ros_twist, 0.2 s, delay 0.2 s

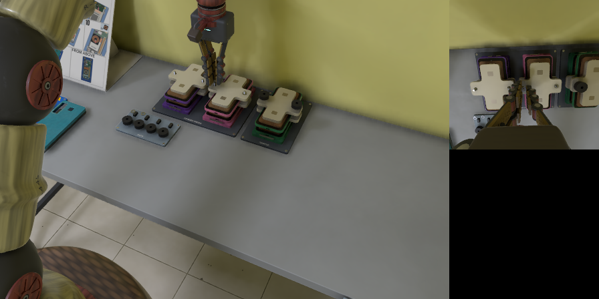R 724 176 88, 0 0 -100, 14 -99 0, 9. Base. Camera 23 -338 744, 56 39 -73, 56 -83 -2

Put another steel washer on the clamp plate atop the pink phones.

twist: {linear: {x: 0.000, y: 0.002, z: -0.016}, angular: {x: 0.00, y: 0.00, z: 0.00}}
gripper: {position: 0.009}
cmd_vel: {linear: {x: 0.000, y: 0.000}, angular: {z: 0.00}}
